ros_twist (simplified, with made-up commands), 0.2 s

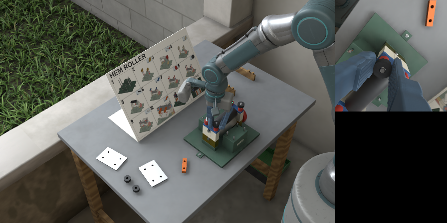R 488 127 151, 0 0 -100, 86 52 0, 24. Base. Camera -177 817 1189, 56 -42 -72, -62 -78 -3

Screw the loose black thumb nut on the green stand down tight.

twist: {linear: {x: 0.007, y: -0.026, z: 0.000}, angular: {x: -0.01, y: -0.01, z: -2.24}}
gripper: {position: 0.000}
cmd_vel: {linear: {x: 0.000, y: 0.000}, angular: {z: 0.00}}
